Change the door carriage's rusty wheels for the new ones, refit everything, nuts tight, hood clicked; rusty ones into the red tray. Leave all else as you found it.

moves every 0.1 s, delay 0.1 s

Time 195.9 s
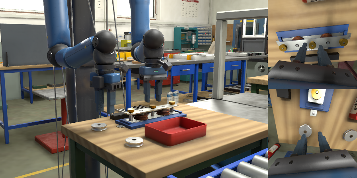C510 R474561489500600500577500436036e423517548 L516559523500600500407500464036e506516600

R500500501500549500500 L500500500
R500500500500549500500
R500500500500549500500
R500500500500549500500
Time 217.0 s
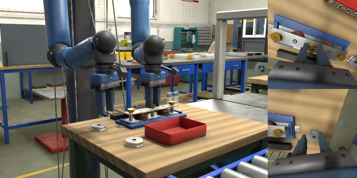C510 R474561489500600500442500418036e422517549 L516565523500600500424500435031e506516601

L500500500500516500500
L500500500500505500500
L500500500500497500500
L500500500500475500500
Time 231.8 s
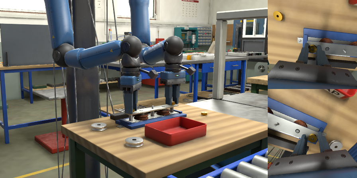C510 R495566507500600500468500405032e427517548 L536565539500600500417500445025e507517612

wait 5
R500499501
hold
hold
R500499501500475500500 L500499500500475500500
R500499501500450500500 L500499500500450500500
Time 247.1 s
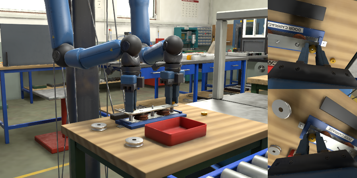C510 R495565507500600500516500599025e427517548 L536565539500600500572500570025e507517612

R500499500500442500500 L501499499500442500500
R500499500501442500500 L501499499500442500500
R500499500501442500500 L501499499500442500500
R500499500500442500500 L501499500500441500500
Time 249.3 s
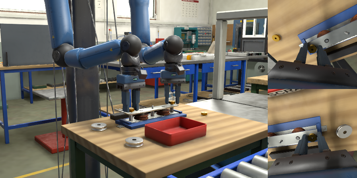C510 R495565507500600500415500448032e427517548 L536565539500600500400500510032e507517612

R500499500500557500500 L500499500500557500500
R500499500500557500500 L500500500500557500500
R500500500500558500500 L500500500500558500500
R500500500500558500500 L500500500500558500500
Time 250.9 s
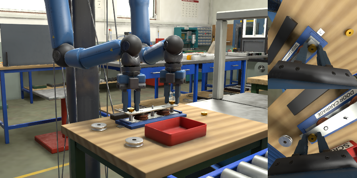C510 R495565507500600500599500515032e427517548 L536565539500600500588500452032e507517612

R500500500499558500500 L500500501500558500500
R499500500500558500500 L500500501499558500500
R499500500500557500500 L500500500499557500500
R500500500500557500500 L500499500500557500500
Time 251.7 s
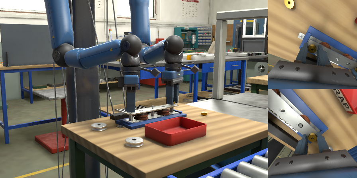C510 R495565507500600500494500400032e427517548 L536565539499600500435500424032e507517612

R500500500500516500500 L500500500500516500500
R500500500500505500500 L500500500499505500500
R500499500500497500500 L499499500499497500500
R500499500500475500500 L499499500500475500500
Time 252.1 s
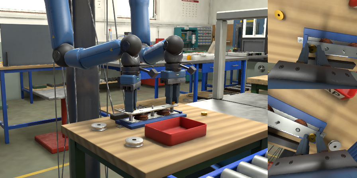C510 R495565507500600500471500404024e427517548 L536565539500600500419500441024e507517612

R500499500500453500500 L499499500500453500500
R500499500500444500500 L499499500500444500500
R500499500500442500500 L499499500500442500500
R500499500500442499500 L499499500500441500500
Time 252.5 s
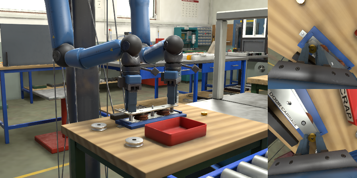C510 R495565507500600500540500408024e427517548 L536565539500600500476500403024e507517612

R500499501500442499500 L499499500500441500500
R500499501500442500500 L499499499500441500500
R500499501500441500500 L499499499500441500500
R500499501501441500500 L500499499500442500500
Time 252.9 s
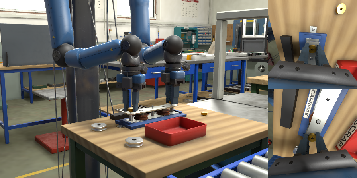C510 R495565507500600500596500473024e427517548 L536565539500600500561500421024e507517612

R500499501501441500500 L500499500499441500500
R500499501500442500500 L500499499499441500500
R499499501500442500500 L500499499500441500500
R499499501501442500500 L500499500500442500500
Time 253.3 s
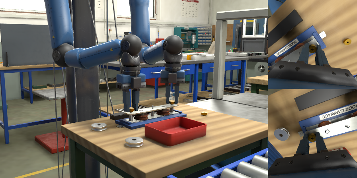C510 R495565507500600499581500559024e427517548 L536565539500600500600500498023e507517612

R499499501501442500500 L500499500500442500500
R499499501500442500500 L500499500500442500500
R499499501500441500500 L500499500500442500500
R499499500501441500500 L500499500500441500500
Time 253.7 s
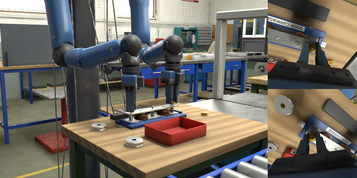C510 R495565507500600500504500600024e427517548 L536565539500600500564500577023e507517612

R499499500501442500500 L500499500500441500500
R499499500500442500500 L500499500500442500500
R499499500500442500500 L500499500500442500500
R499499500500442500500 L500499500500442500500
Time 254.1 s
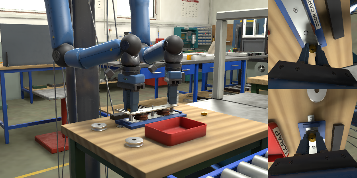C510 R495565507501600500425500566024e427517548 L536565539500600500480500598023e507517612

R499499500500442500500 L500499500500442500500
R500499500500441500500 L500499500500441500500
R500499500500442500500 L500499500501442500500
R500499500500442500500 L500499500501442500500
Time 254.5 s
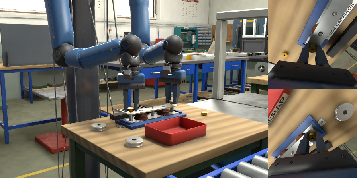C510 R495564507500600500402500482024e427517548 L536565539500600500411500545023e507517612

R500499500500446500510 L500499500500446500510
R500499500500466500507 L500499500500466500508
L500499500500488500500
hold
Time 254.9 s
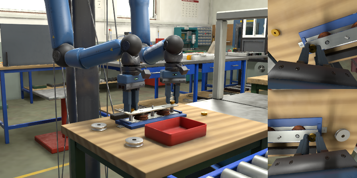C510 R495564507500600500431500427025e427517548 L536565539500600500401500483023e507517612

R500499500500500500500
hold
hold
hold
R500500500500524500500 L500500500500524500500
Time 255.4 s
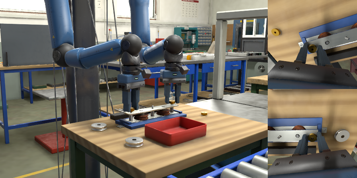C510 R495564507500600500432500427031e428517548 L536564539500600500401500483031e507517612

R500500500500548500500 L500500500500548500500
R499500500500556500500 L500500500500556500500
R499500500500556500500 L499500500500556500500
R500500501500556500500 L499500500500556500500
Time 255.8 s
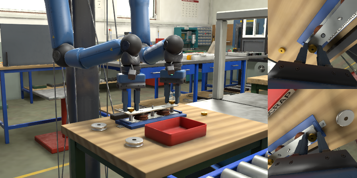C510 R495564507500600500401500487031e427517548 L536564539500600500413500550031e507517612

R500500501500556500500 L500500500500556500500
R500500500500556500500 L500500500500556500500
R500500500500556501500 L500499500500556500500
R500500500500556501500 L500499500500556500500
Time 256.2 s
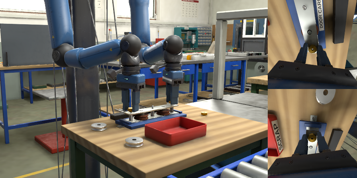C510 R495564507500600500426500567031e427517548 L536565539500600500481500598031e507517612

R500500500499556500500 L500500500500556500500
R500500500499556500500 L500500500500556500500
R500499500500556500500 L500500501500556500500
R500499500500556500500 L500500501500556500500
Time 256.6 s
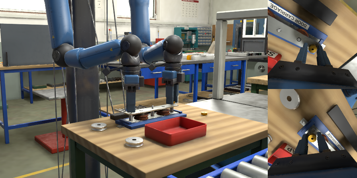C510 R495565507500600500503500600031e427517548 L536564539500600500562500578031e507517612

R500500500500556500500 L500500500500556500500
R500500500500556500500 L500500500500556500500
R500500500500556500500 L500500500500556500500
R500500500500557500500 L500500500500557500500
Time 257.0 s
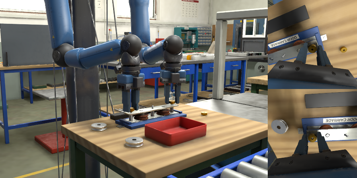C510 R495565507500600500578500563031e427517548 L536565539500600500600500503031e507517612

R500500500500553500482 L500500500500553500482
R500500500500535500500 L500499500500535500500
R500499500500516500500 L500499500500516500500
hold
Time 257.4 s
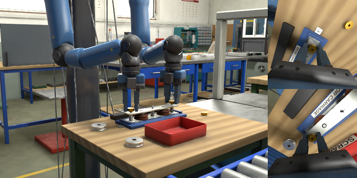C510 R495565507500600500600500504025e427517548 L536565539500600500582500443031e507517612

R500499500500497500500 L500500500500497500500
R500499500500476500500 L500500500500476500500
R500499500500454500500 L500500500500454500500
R500499500500445500500 L500499500500445500500
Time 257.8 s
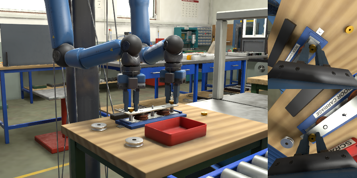C510 R495565507500600500596500527024e427517548 L536565539500600500593500463023e507517612

R500499500500443500500 L500499500500443500500
R500499500500443500500 L500499500500443500500
R500499500501443500500 L500499500500443500500
R500498500501443500500 L500499500500443500500
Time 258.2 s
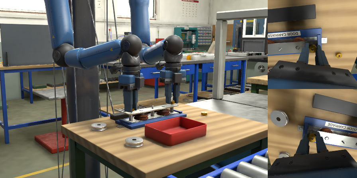C510 R495565507500600500541500591024e427517548 L536565539500600500588500548023e507517612

R500498500500443500500 L500499500500443500500
R500498500500443500500 L500499500500443500500
R500498500501443500500 L500499500500443500500
R500498500501443500500 L500499500500443500500
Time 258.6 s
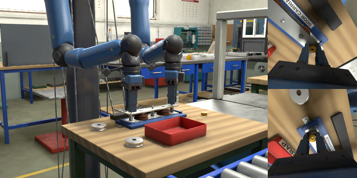C510 R495565507500600500456500590024e427517548 L536564539500600500520500598023e507517612

R499499501500443500500 L500499500500443500500
R499500501500443500500 L500499500500443500500
R500499500500443500500 L500499500500443500500
R500499500500443500500 L500499500500443500500
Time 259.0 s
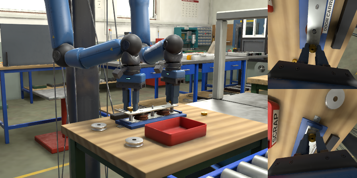C510 R495564507500600500403500524024e427517548 L536564539500600500437500578023e507517612

R500499500500443500500 L500499500500443500500
R500500500501443500500 L500500500500443500500
R500500500501447500500 L499500500500447500500
R500499500500467500500 L500499499500468500500
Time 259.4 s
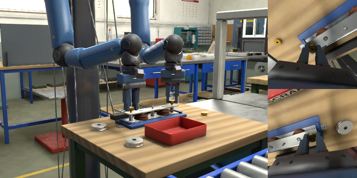C510 R495564507500600500419500441024e428517548 L536564539500600501400500502023e507517612

L500499500500489500500
hold
hold
R499499500 L500499500
R499498500 L500498500
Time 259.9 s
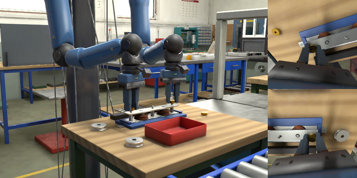C510 R495564507500600500432500427024e428517548 L536564539500600500401500483023e507517612

R500496500 L500496500
R500495500 L500494500
R500493500 L500492500
R500491499500503500500 L501490498500502500500
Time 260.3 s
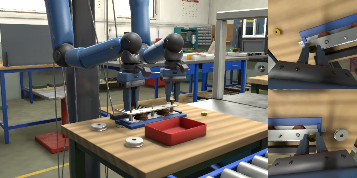C510 R495562507500600500431500427024e428517548 L536562539500600500401500483023e507517611

R502492489500519500500 L507491490500515500500
R503497477500535500500 L514495481500530500500
R504507468500542500500 L520504474500536500500
R505516464500544500500 L523513471500536500500
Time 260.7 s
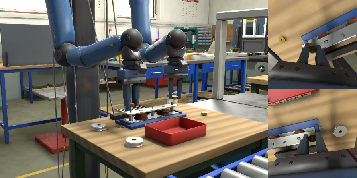C510 R496560502500600500414500449024e431516545 L539559535500600500400500507023e509516606

R504522465500544500500 L520521473500536500500
R503525470499544500500 L516527479499536500500
R502525479499544500500 L510528488499537500500
R501522488499541500500 L504525495499534500500
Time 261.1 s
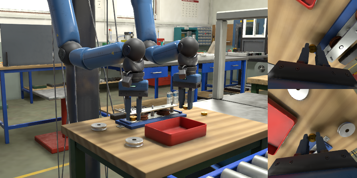C510 R498569487500600501401500515024e437514538 L548568523499600501419499559023e515514595

R500516496499525500500 L500517499499521499500
R499509500 L500509501
R499505501500501500500 L500505501
R500502500500500500510 L500502500500500500510
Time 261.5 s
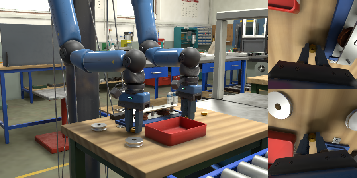C510 R498577484500600500415500552024e438514536 L549576522500600500443500582023e516513594

R500501500500500500509
L500500500
hold
hold
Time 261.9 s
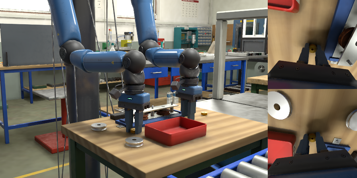C510 R498577484500600500415500552030e438514536 L549577522500600500443500582029e516513594

R500500500
hold
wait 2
L499497500
L500494500
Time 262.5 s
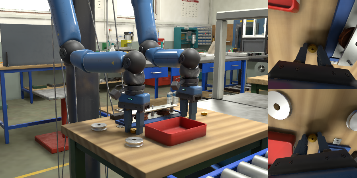C510 R498577484500600500415500552033e438514536 L549577522500600500443500582033e516513594

L500492500
L500488501500504500500
L499480506500523500500
R500499500 L498473514500543500503
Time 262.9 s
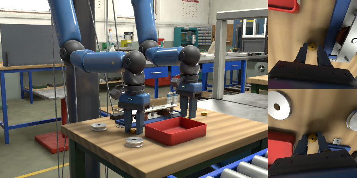C510 R498577484500600500415500552033e438514536 L549573522500600500445500583033e516513594

R500497500 L496473526500552500500
R500494501 L495477535501554500500
R500490501 L495484538501554500500
R500486502 L496492536501554500500
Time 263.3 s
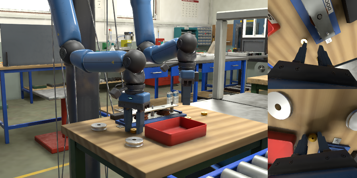C510 R498576484500600500415500552033e438514536 L548562532501600500515500599036e512516603

R503477508500504500500 L497500527501554500500
R508469517500508500520 L498505517500554500500
R514470530500509500500 L499505508500551500500
R519475540500510500500 L500502503501548500500
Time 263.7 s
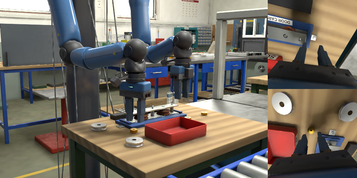C510 R500566488500600500418500557033e438514538 L546561544501600499583500555036e508517613

R521482546500510500500 L500500501501547500500
R522488548501510500500 L500499500500546500500
R522493547501509500500 L499500500500546500500
R520497543501509500500 L499500500500546500500
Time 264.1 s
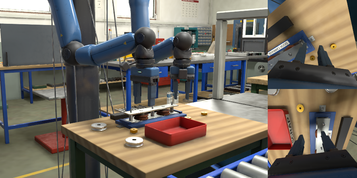C510 R508558507500600500428501569053e438515543 L546561545500600500599500486036e507517613

R515502533501510500500 L500500500500546500500
R510506522500509500500 L500500500500543500500
R505505511500505500500 L500500500500527500500
hold
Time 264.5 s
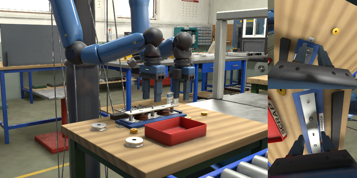C510 R515558522500600499438500579053e440515546 L546561545500600500567500426036e507517613

R500500500 L500499500500501500500
hold
R500501500
R500507500
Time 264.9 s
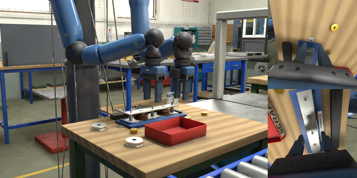C510 R515559523500600500439500579053e441514546 L546561545500600500561500420036e507517613

R500514500
R500517500
R500517500500501500500
R500513500
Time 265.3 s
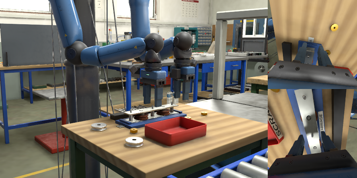C510 R516564523500600500439500579053e440515546 L546561545500600500561500421036e507517613

R500508500
hold
hold
R500499500500500500476
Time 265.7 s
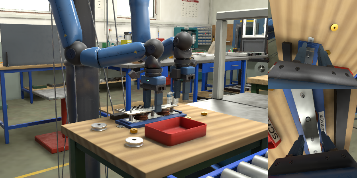C510 R516568523500600500440500580053e440515547 L546561545500600500561500421036e507517613

hold
R500500500
hold
hold
hold
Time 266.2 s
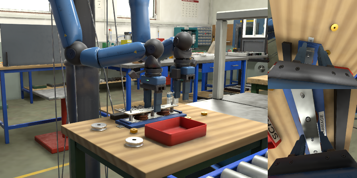C510 R516568523500600500440500580040e440515547 L546561545500600500561500421036e507517613

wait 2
R500498500
R500495500
R500492500
R500489501
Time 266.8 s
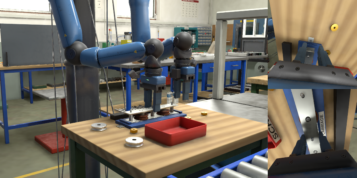C510 R515567523500600500440500580040e440515547 L546561545500600500561500421036e507517613

R500485501
R499484502
R490487513
R481493525
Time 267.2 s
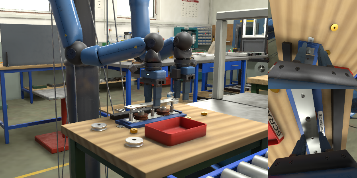C510 R515562523500600500440500580040e440515547 L546561545500600500561500421036e507517613

R475506534
R472519537
R477526530
R484526521
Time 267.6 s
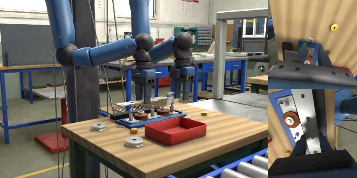C510 R505565537500600500440500580040e428517551 L546561545500600500561500421036e507517613

R492519511
R499510503
R501504500
R500502499500500500510
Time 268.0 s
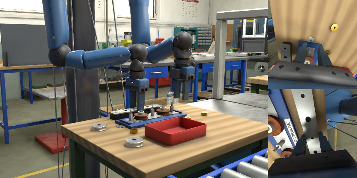C510 R501573542500600500440500580040e422517553 L546561545500600500561500421036e507517613

hold
hold
hold
R500500500
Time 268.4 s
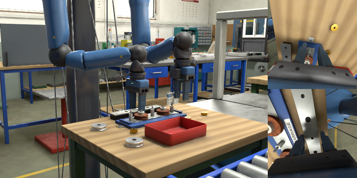C510 R501574542500600500440500580050e422517553 L546561545500600500561500421036e507517613

hold
L500500500
hold
hold
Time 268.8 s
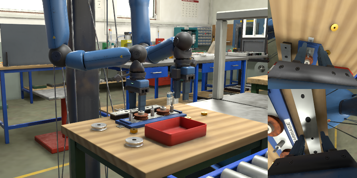C510 R501574542500600500440500580050e422517553 L546561545500600500561500421036e507517613

R500493500
R500486498
R501482489
R503480477500500500486
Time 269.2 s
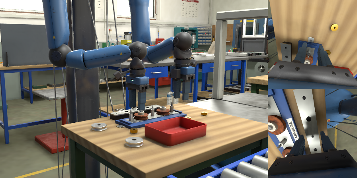C510 R501570541500600500440500580050e422517553 L546561545500600500561500421036e507517613

R505480466
R505484459
R505489458
R505493462
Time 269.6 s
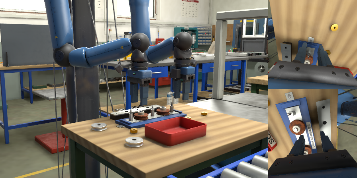C510 R503562526500600501440500580042e427517550 L546561545500600500561500421036e507517613

R503498472
R502503482
R501503492
hold
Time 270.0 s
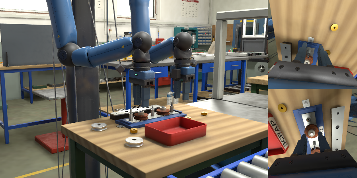C510 R505562515500600500440499580036e433516547 L546561545500600500561500421036e507517613

R500500500
hold
hold
hold
R500505500
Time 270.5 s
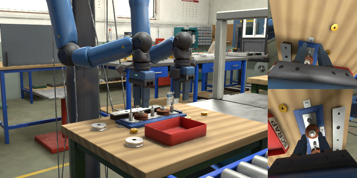C510 R505562514500600500440500580036e433516547 L546561545500600500561500421036e507517613

R500511500
R499513501
R499513500
R500510500
